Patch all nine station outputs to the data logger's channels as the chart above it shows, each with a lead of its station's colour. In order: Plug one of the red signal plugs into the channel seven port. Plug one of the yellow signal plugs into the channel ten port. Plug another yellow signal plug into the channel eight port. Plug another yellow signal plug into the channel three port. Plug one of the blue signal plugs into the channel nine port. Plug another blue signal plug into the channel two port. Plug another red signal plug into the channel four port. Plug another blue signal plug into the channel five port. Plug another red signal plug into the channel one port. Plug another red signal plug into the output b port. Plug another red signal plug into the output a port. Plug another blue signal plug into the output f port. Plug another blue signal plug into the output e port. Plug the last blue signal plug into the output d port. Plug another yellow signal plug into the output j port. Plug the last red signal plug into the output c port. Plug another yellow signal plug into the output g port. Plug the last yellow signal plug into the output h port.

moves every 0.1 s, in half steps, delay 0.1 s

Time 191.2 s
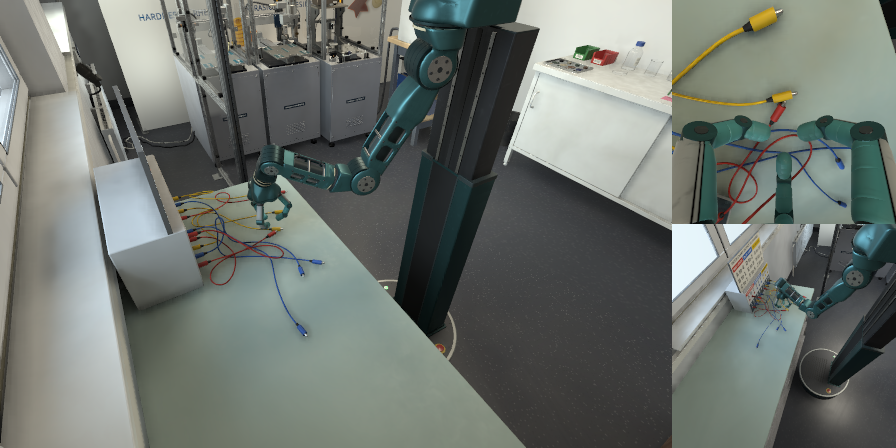C540 R451678467509599492574488434034t500475636i522513637m478513636e520638473

hold
hold
hold
R502498505502518501500
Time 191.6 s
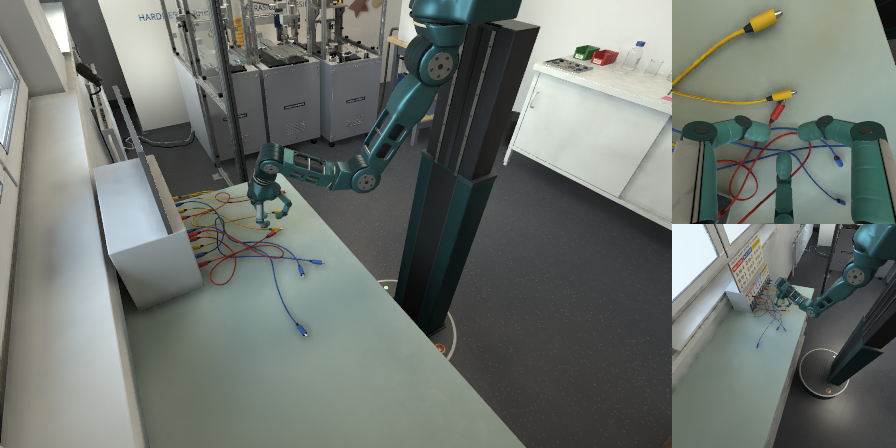C540 R451677467510599492574488434034t500475636i522513637m478513636e521637473

R503496511505538503500
R506494514508554502500
R505494516508566502500
R504510518508570502500
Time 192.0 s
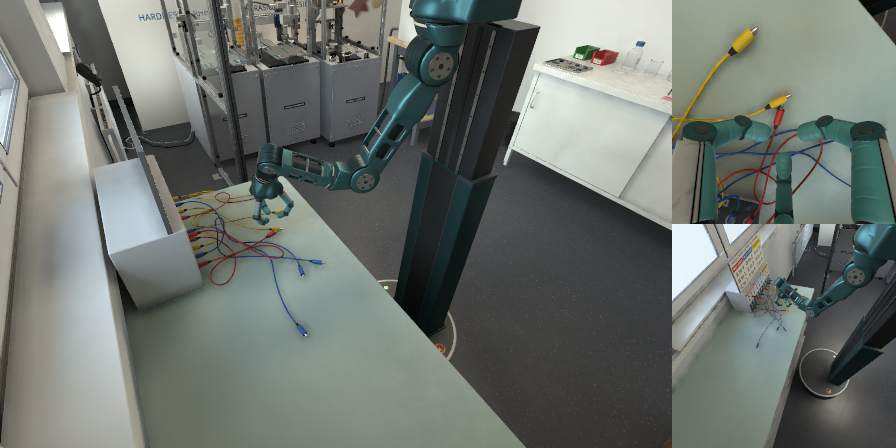C540 R452676470505600494550492414034t500475636i522513637m478513636e520637473

R507528517508568502500
R506534514507558504500
R504536509507544504500
R503528506505530503500
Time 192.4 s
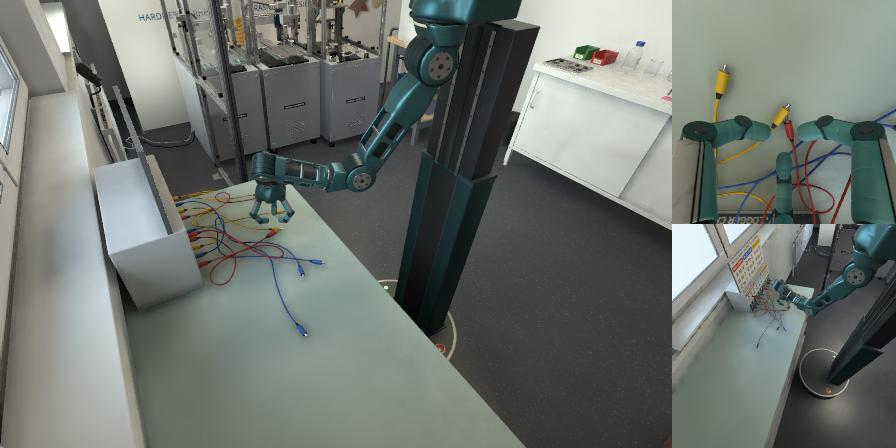C540 R453682473501600498504498400034t500475636i522513637m478513636e517635472

R502516501504518502500
R500508500
hold
R500500500500500500500
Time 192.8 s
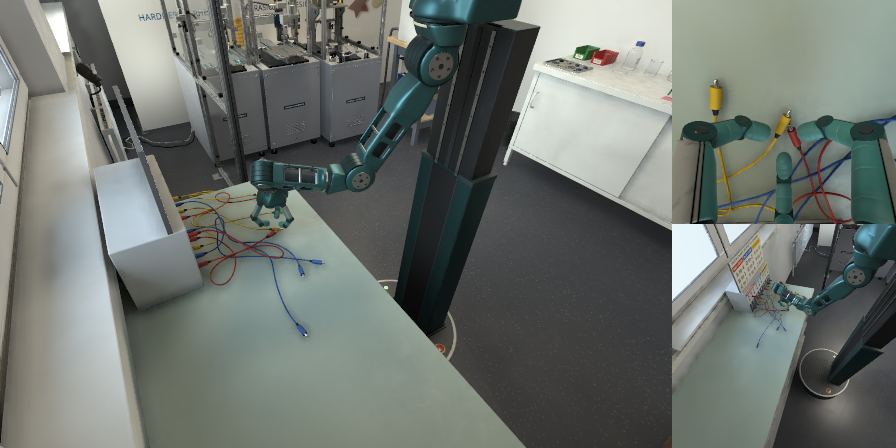C540 R453685474499600500493500400034t500475636i522513637m478513636e516635472

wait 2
R502518496498502499500
R503536495499504497500
R502536496
R498526499
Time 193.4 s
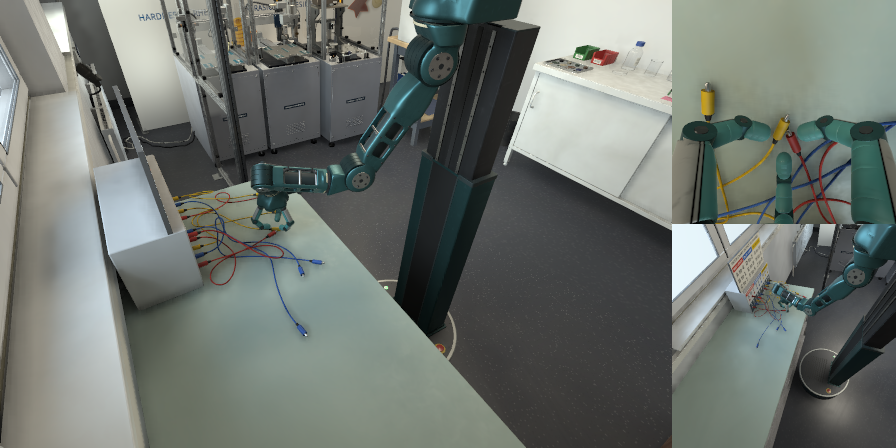C540 R454689473500600500491500400034t500475636i522513637m478513636e516635471

R500518500
R500514500t500504500i497498500m502499500
R500510500t500507500i495497500m504498500
R500506500t500506500
